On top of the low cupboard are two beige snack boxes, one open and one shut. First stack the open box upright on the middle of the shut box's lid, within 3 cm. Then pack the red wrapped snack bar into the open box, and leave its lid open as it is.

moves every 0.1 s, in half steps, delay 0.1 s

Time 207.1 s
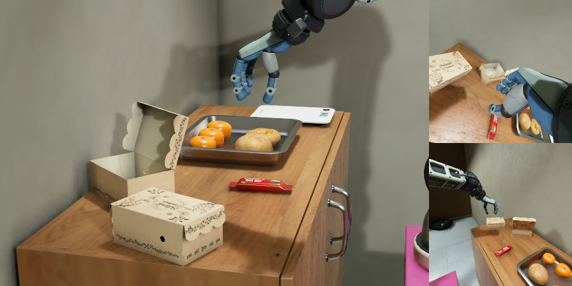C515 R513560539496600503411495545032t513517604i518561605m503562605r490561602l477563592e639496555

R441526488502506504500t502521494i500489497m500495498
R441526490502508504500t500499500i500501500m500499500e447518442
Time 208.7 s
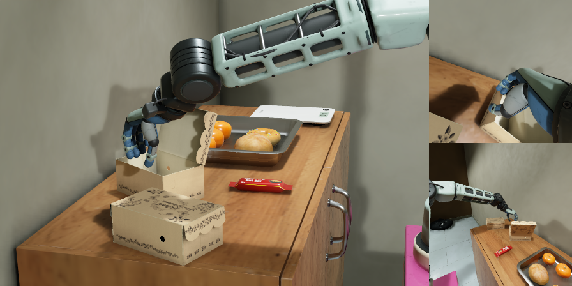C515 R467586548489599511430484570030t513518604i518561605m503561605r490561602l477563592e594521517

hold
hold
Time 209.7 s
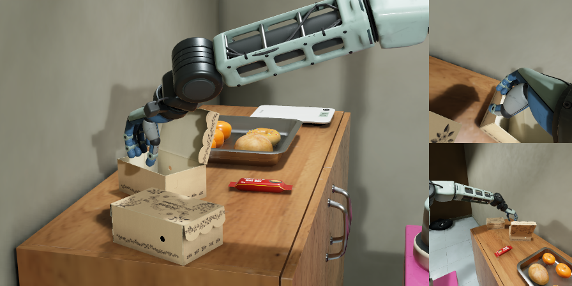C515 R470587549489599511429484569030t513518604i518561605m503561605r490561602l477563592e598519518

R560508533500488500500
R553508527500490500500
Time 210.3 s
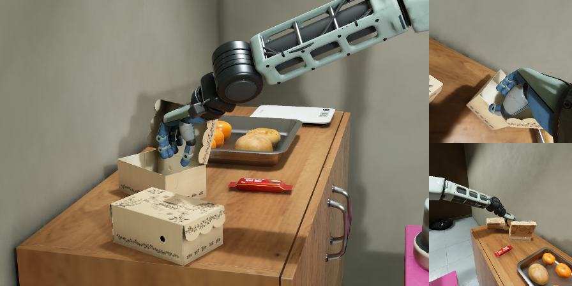C515 R482589556488599510424484563030t513518604i518561605m503561605r490561602l477563592e607513523

hold
R500512496500498500500t500505500i500495500m500496500r500495500l500495500
R500528489500496500500
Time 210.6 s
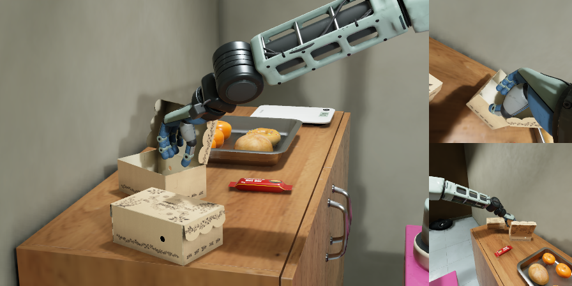C515 R482589556488599510424484563030t513518604i518561605m503561605r490561602l477563592e607513522

R501538491i500495500m500495500r500495500l500495500
R501542497t500503500i500495500m500495500r500495500l500496500
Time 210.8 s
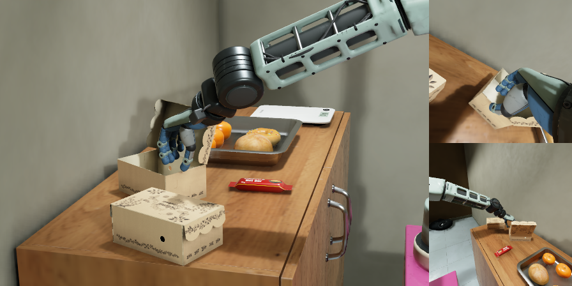C515 R482593554488599510423484562022t513522604i518557605m503557605r490557602l477559592e606515521

R501540502t500503500l500497500e485510491
R503532501t500499500i500499500m500501500r500498500
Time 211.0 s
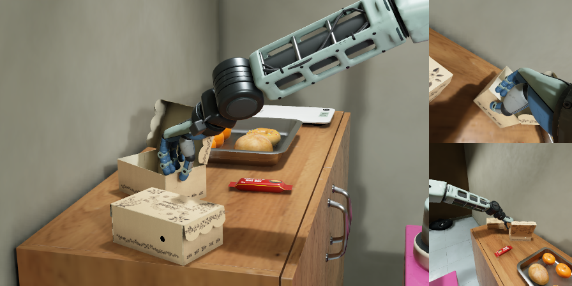C515 R482598554488599510423484562018t513523604i518554605m503555605r490554602l477556592e604516519

R503518501t500504499i500498499m500499500
Rt500502500i500499500
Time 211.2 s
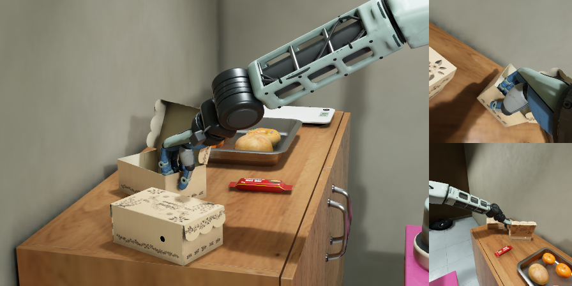C515 R482602554488599510423484562017t513524604i518553605m503555605r490553602l477555592e603517519

Ri500498500m500499500
Rm500497500r500496500l500496500
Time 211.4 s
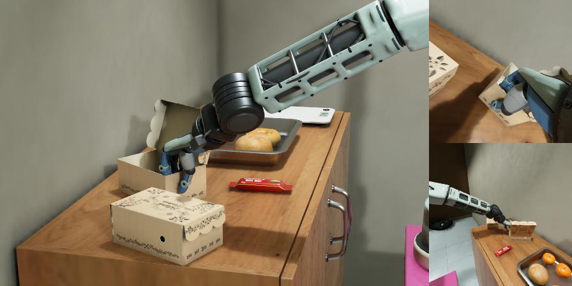C515 R482602554488599510423484562014t513526604i518552605m503553605r490553602l477555592e603517519

Rt500503500i500496500m500495500r500494500l500495500
Ri500496500l500495500
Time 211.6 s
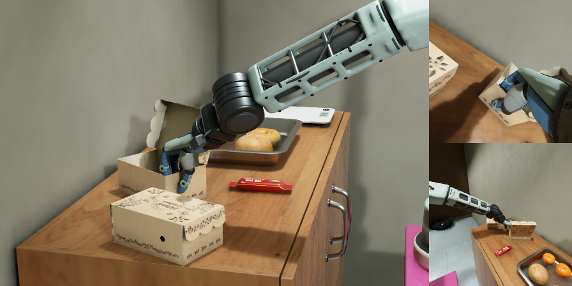C515 R482602554488599510423484562011t513527604i518551605m503551605r490550602l476552592e603517519

Rt500504500i500495500m500495500r500494500l500495500
Ri500495500m500495500r500494500l500495500
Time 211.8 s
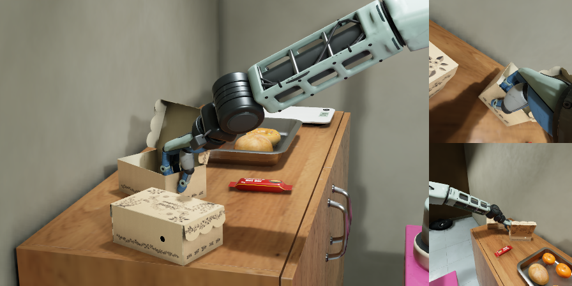C515 R482602554488599510423484562006t513529604i518548605m503548605r490547602l476549592e603517519

Rt499503500i500495500m500495500l500495500
Rt499503500i500495500m500495500l501496500
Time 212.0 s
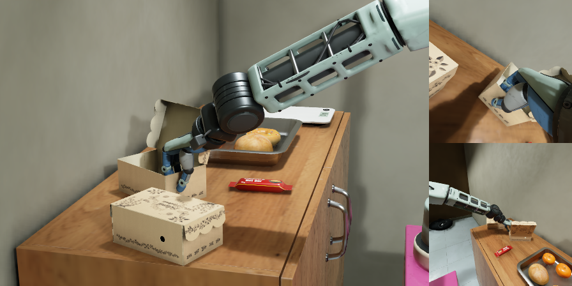C515 R482602554488599510423484562002t513530604i518545606m503545605r489543603l476546592e603517519

Rt500504500
Rt500501500i500498499m500500499r500496500l500495500
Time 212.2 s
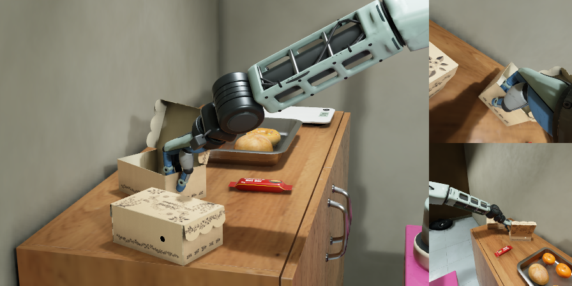C515 R482602554488599510423484562000t513531604i518544606m503543605r490542602l477544592e603517519

Rt501505498i499496498m500500499l500496500
Rt501510496i499494497m500499499
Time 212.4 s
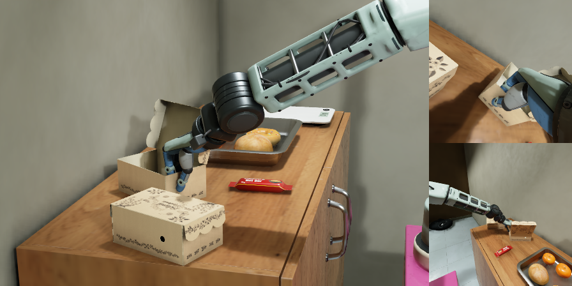C515 R482602554488599510423484562000t513530605i518542605m503543604r489540603l476541592e603517519

Rt501513495m500498499
Rt501514495m500497499r501497499
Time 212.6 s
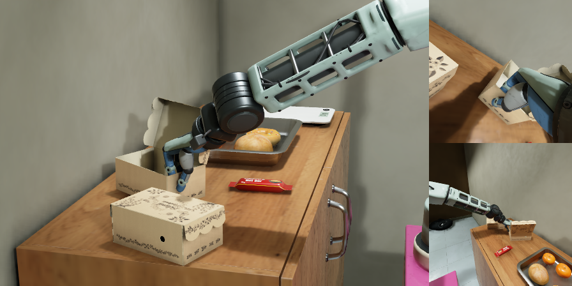C515 R482602554488599510423484562000t513531604i517541605m503542604r489540603l477540592e603517519

hold
hold
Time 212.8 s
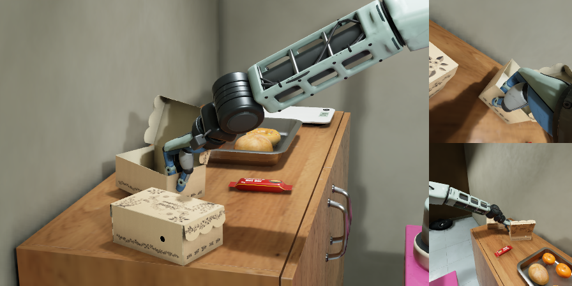C515 R482602554488599510423484562000t513531604i517541605m503541604r490539603l477540592e603517519

R502474499t501513496
R502450499
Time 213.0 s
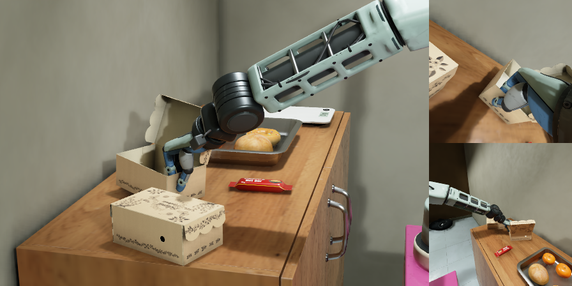C515 R482600554488599510423484562000t513531604i517541605m503541604r490539603l477540592e604516519

R502426499500498500500
R501412497
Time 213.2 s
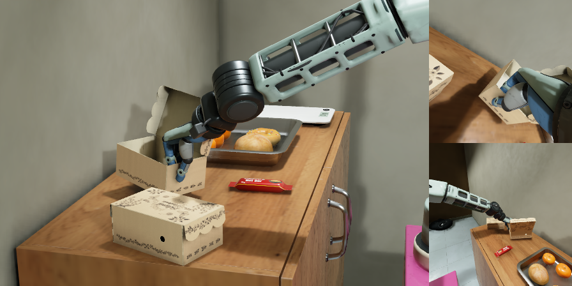C515 R482593554488599510422484561000t513531604i517541605m503541604r490539603l477540592e606513522

R503412486499496498500
R507422466501494497500
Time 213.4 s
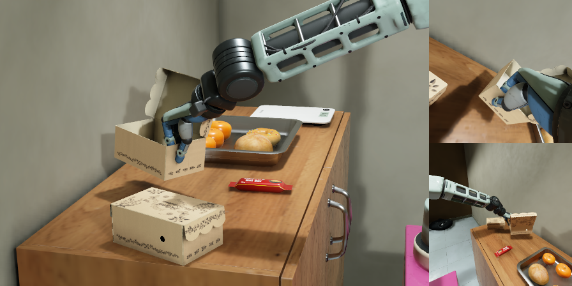C515 R482584553488599509422485560000t513531605i517541605m503541604r490539603l477540592e609510526

R512442441501496497500e524490511
R515462418501496497500
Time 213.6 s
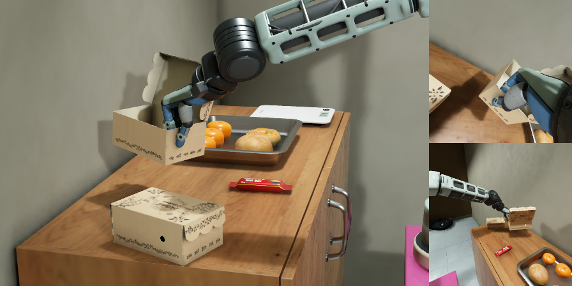C515 R483577547489599510420486559000t513531605i517541605m503541604r490539603l477540592e612509527

R516480406499496498500
R515492404499496498500
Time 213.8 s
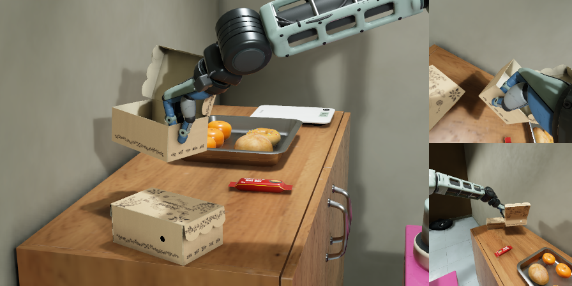C515 R485575537490599509419486558000t513531605i517541605m503541604r490539603l477540592e614510525

R515496404
R517498403500496500500
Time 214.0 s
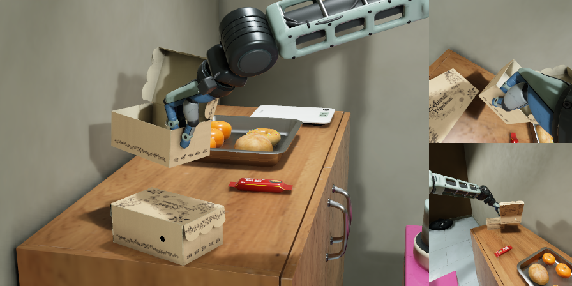C515 R486574526491599509419487557000t513531605i517541605m503541604r490539603l477540592e616512521

R517498403499496498500e510520472
R517500403501496497500e503520472
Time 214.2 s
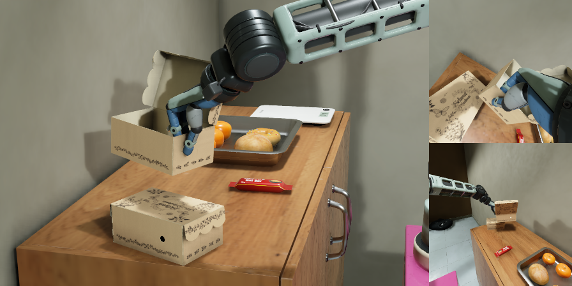C515 R488575515491599509418487555000t513531605i517541605m503541604r490539603l477540592e617515518

R515504409499496498500
R515508418500496500500
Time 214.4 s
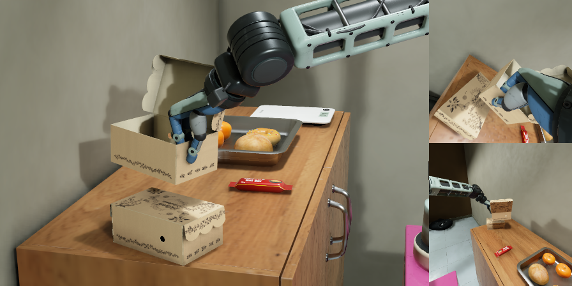C515 R490575505492599509417488554000t513531605i517541605m503541604r490539603l477540592e617517515

R512516441500496500500
R507522466
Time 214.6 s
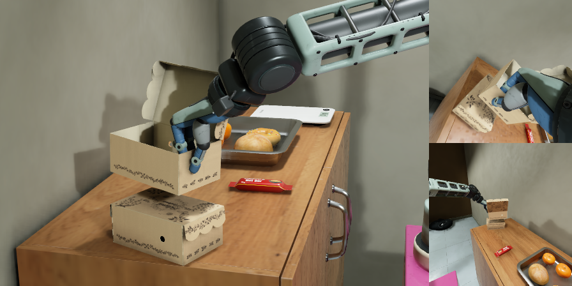C515 R491577498492599509416488553000t513531605i517541605m503541604r490539603l477540592e618520511

R503514488499498498500
hold
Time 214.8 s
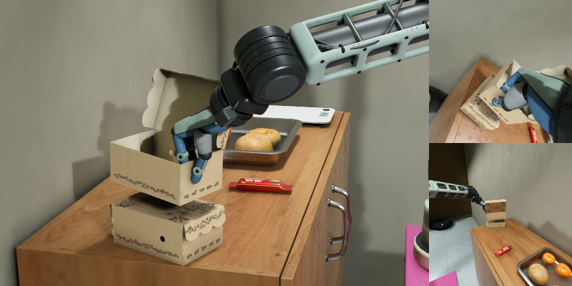C515 R491579496492599509416489552000t513531605i517541605m503541604r490539603l477540592e618521510

hold
hold
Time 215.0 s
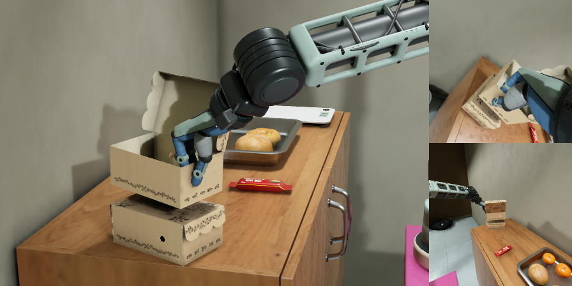C515 R491579496492599509415489552000t513531605i517541605m503541604r490539603l477540592e617520510

hold
hold
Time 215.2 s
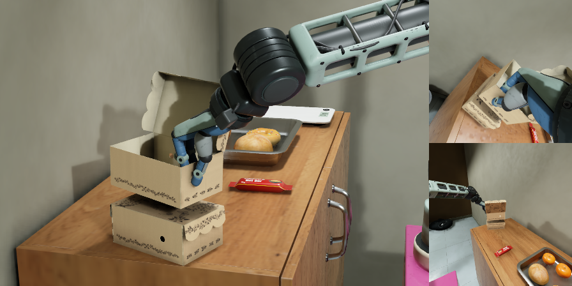C515 R491579496492599509415489552000t513531605i517541605m503541604r490539603l477540592e617520510

R502498504
hold
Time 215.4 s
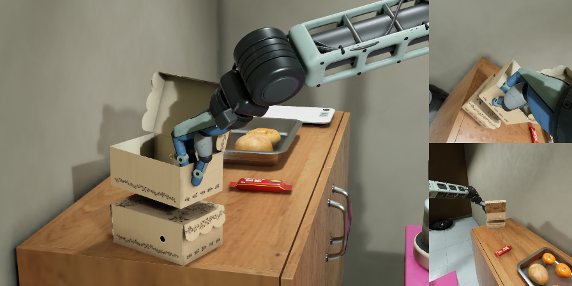C515 R491579496492599509415489552000t513531604i517541605m503541604r490539603l477540592e617520510

hold
hold
R502512499499498498500
